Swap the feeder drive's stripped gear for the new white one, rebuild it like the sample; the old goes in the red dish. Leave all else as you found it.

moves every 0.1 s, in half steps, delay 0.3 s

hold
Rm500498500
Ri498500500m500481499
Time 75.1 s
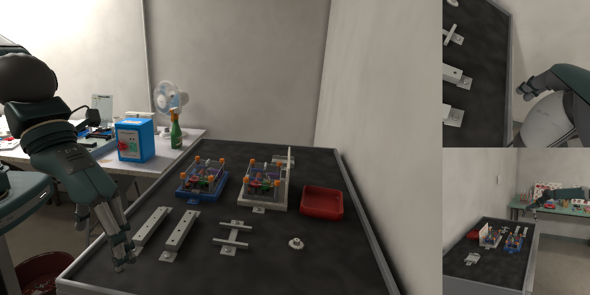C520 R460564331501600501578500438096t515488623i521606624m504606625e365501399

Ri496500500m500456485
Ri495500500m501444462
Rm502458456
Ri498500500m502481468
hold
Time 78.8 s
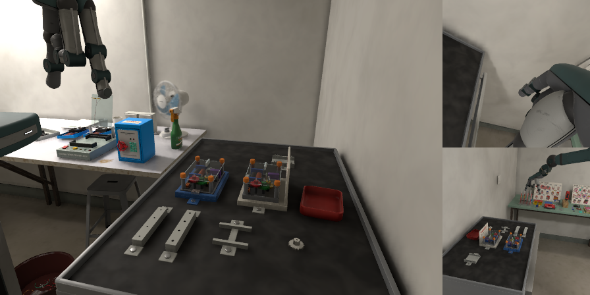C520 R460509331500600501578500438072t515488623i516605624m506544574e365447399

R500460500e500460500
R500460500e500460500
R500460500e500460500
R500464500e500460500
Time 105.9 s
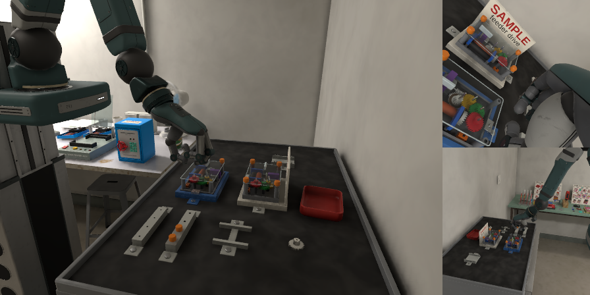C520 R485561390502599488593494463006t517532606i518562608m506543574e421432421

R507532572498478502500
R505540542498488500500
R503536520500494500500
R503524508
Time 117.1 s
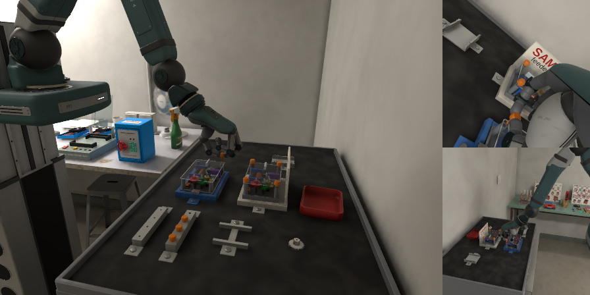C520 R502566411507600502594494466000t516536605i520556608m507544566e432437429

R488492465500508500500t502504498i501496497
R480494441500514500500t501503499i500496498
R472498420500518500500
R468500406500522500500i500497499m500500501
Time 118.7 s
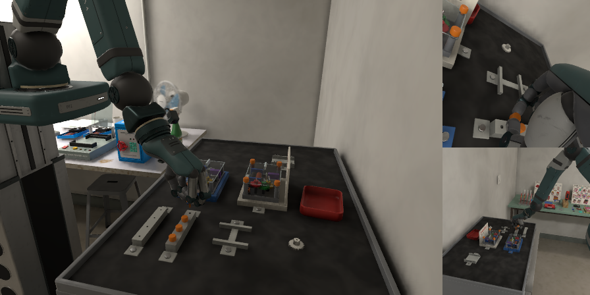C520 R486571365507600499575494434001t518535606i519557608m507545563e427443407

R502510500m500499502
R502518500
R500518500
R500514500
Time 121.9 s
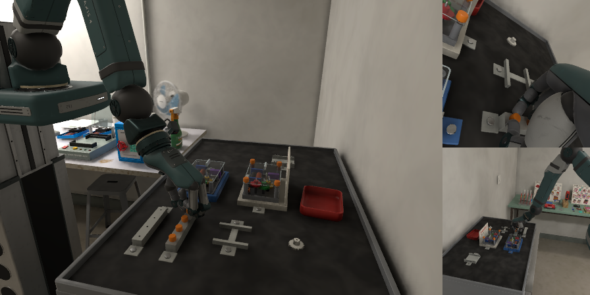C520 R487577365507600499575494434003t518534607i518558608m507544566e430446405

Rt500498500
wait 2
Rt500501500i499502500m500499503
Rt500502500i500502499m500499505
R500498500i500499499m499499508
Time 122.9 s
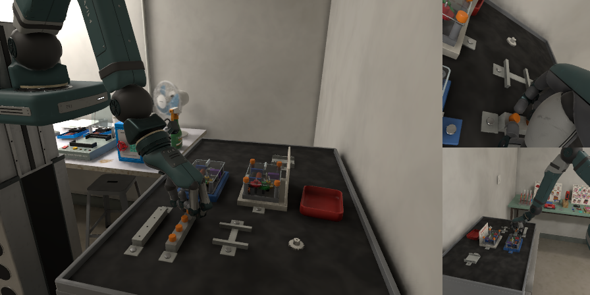C520 R487575365507600499575494434005t518532606i518561608m506543573e429445405

R513470575496480500500m500500502
R516490591496476502500
R517498599496474502500m500500501
R517500601496474500500
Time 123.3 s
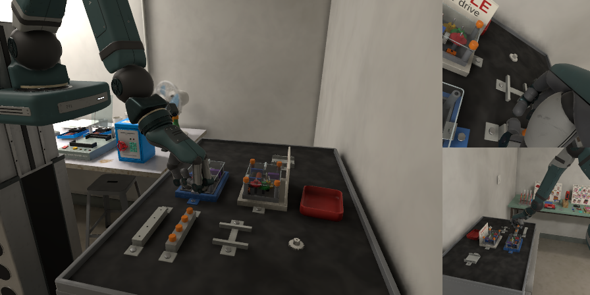C520 R488567375507600497581492442002t518534606i518559608m506543573e426438413

R517502599498476500500m500500501
R516502591498476500500
R513506571498482500500
R509510549500488498500
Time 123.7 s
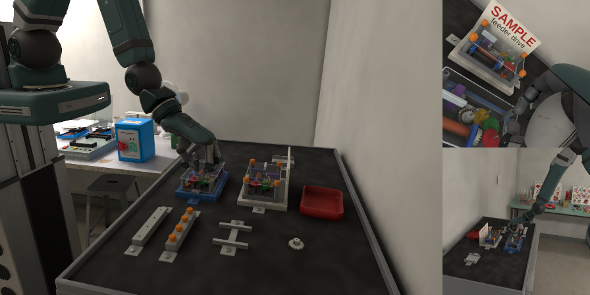C520 R491567393507600495590491457004t518534607i518560608m506543574e427436420

R506514528500494498500
R503516510500498500500
hold
hold
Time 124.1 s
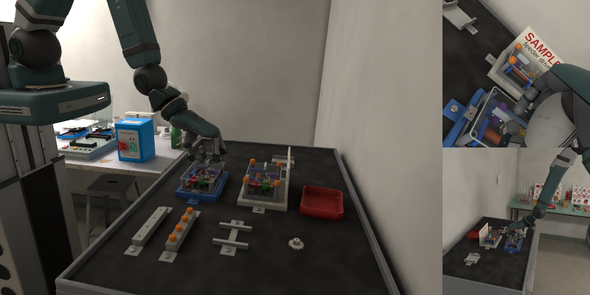C520 R493568406508599494594490468004t518533607i518561608m506543574e430436426

R500500502
hold
Rt500505500i501495500
hold
Ri501494500
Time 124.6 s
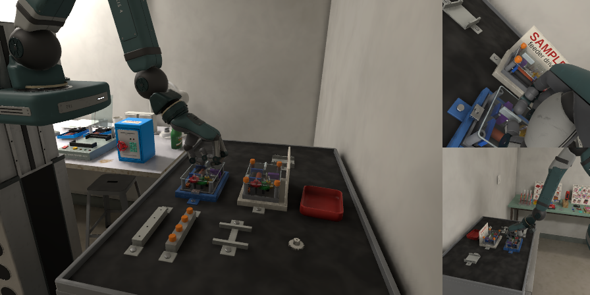C520 R493570407508600494594491468004t518533607i518561608m506543574e432438426

Ri501494500
hold
Rt500499498i500498498
Rt501505496i501494495m500500498
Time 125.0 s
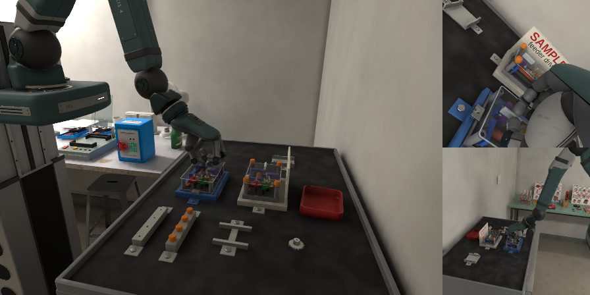C520 R493570407508600494594491468000t518538607i519555609m506543574e432438426

Rt501511493i502490492m500500497
Rt501512493i502489493m500500497
R500496500t502513493i503487493m500500497
R500492500m500500497
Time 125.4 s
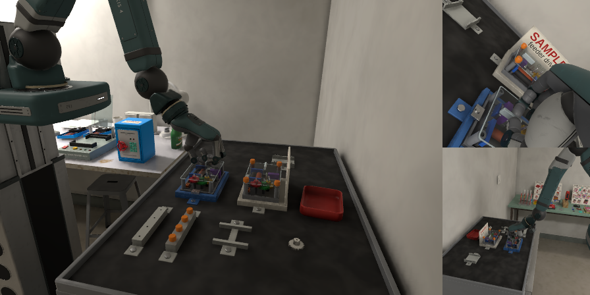C520 R493570407508600494594491468000t518538605i519553607m506544572e432438426

R500490500t502514492i503487492m500500497
R500488500m500500497
R500484500
R498482500m500500497
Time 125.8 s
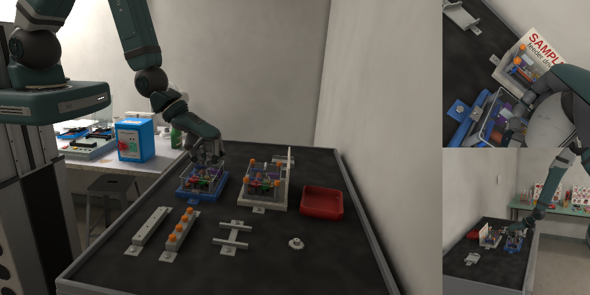C520 R493569406508600494594490468000t518537606i519552608m506544569e431437426

R498488500
R500496500m500500497
hold
hold
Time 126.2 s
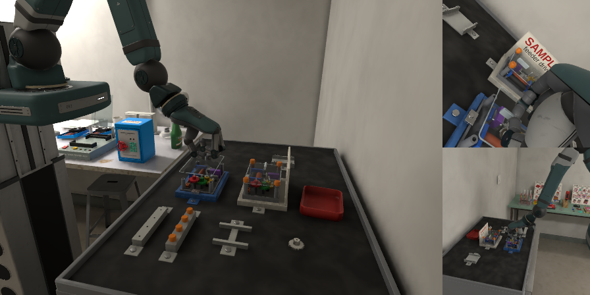C520 R493565407508600494594490468000t518537606i519552608m507544566e428435427

R507496514500496500500m500501499
R516492529500492500500
R529492548500488500500
R541496565500482500500
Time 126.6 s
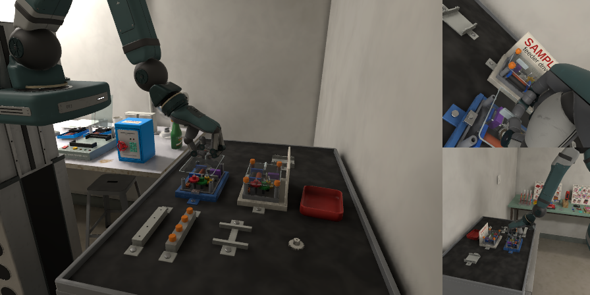C520 R494565408508600494595491469000t518537606i519552608m507544564e428434428

R547498579500480500500
R548502585500480500500
R550510587500480500500
R548520583500480500500
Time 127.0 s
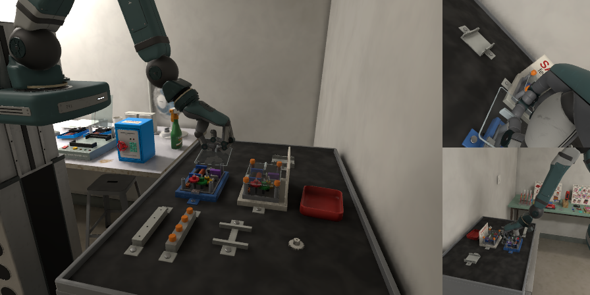C520 R502564420508600495598491481000t518537606i519552608m507545563e431435433

R537540566500486500500
R523556545502490498500
R512554525
R505542512
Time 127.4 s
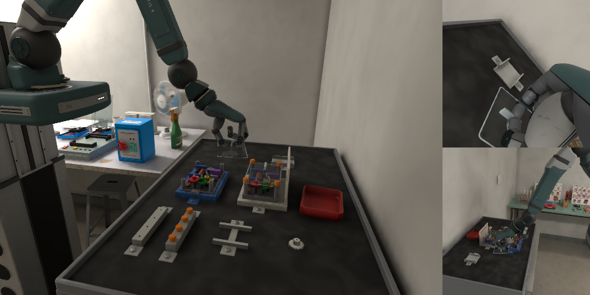C520 R511569437508600496599491495000t518537606i519552608m507545563e438440440

R500528504
R500518502500500500500
hold
R498502500
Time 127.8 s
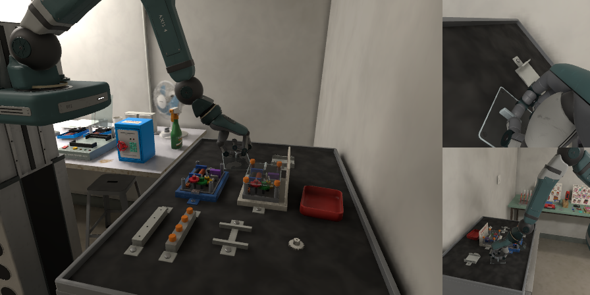C520 R513578440509600497599491497000t518537606i519552608m507545563e444447441

hold
hold
Rt501511494i502490493
Rt501504498i501496498
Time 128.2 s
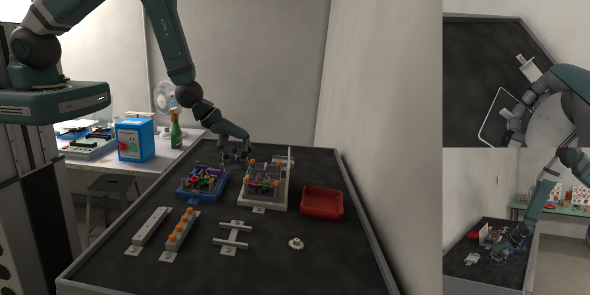C520 R513580440509600497600491497000t518537606i519552608m507545563e446448441

Rt500499500i500501500
Rt500496500i499503500
Rt500494500i499506500
Rt500493501i499509499m500499505
Rt500498500i499506499m500498507
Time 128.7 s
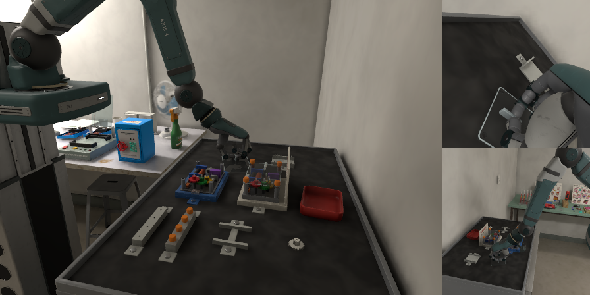C520 R513580440509600497600491497000t518537606i519552608m507545563e446448441

Rt500501500m500498508
Rm500500506
Rm500500502
Rm500500502
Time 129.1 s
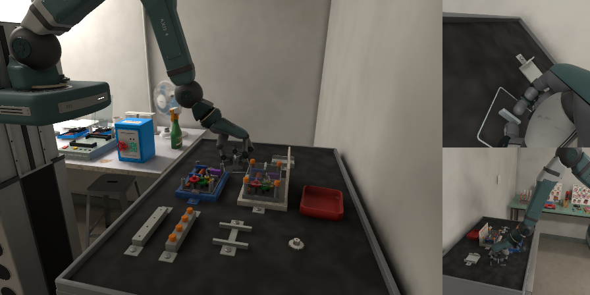C520 R513580440509600497600491497006t518531607i518561607m507543568e446448441

Rm500501502
hold
R500498500
R500482500
R500462498502502500500
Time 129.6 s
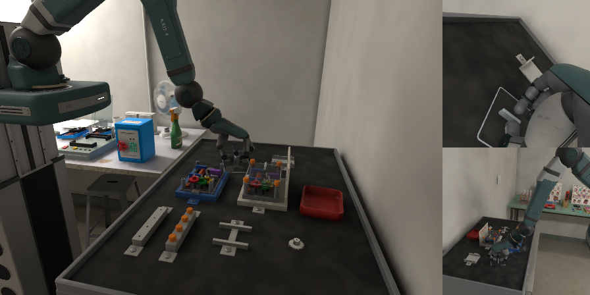C520 R513580440509600497600491497004t518533606i518561607m507543573e446448441

R493440488504508500500
R486428475506514500500
R473442454508520499500
R463466432508526499500
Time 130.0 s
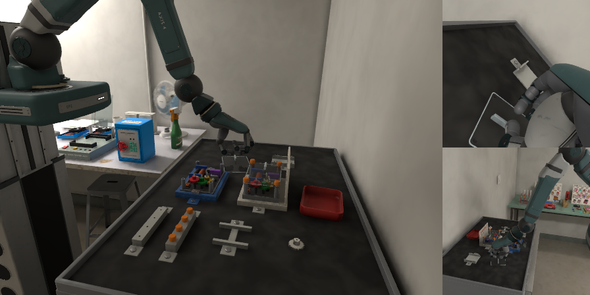C520 R513574440509600498599491495005t518533606i518561607m507544574e443445441

R456486419510530499500
R454496415508532499500
R452498413508532499500
R450500411508532499500
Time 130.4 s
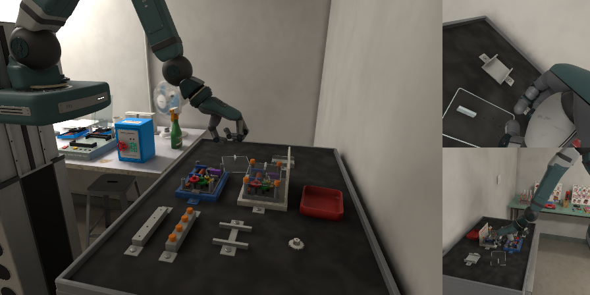C520 R505563426510599503596491475005t518533606i518561607m507544574e432435436

R450502409508532499500
R450504411508532499500
R454514419508532497500
R459528429506528498500
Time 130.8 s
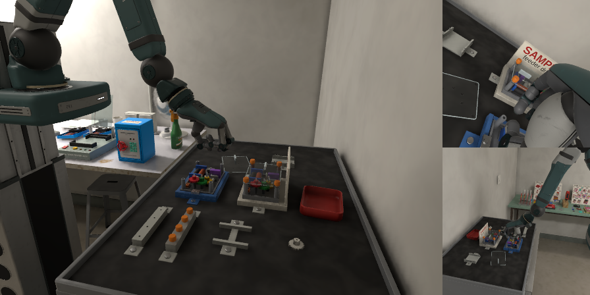C520 R496563411512599507589492455005t518533606i518561607m507544574e428434430

R473536452504518498500
R486536475502510500500
R495528490
R498518496
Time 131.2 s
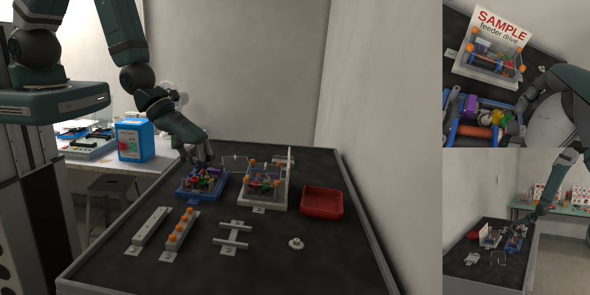C520 R487567396516598510577494436005t518533606i518561607m507544574e426435422

R498510498
hold
Ri500500501
hold
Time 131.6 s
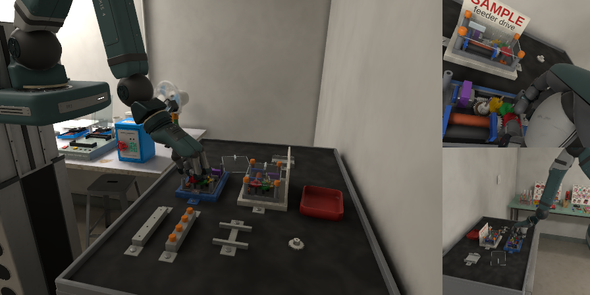C520 R486573394516598510575494434005t518533606i518561607m507544574e430439418

Rt500504500i500496501
hold
Rt500504500i501495500
Ri501495500
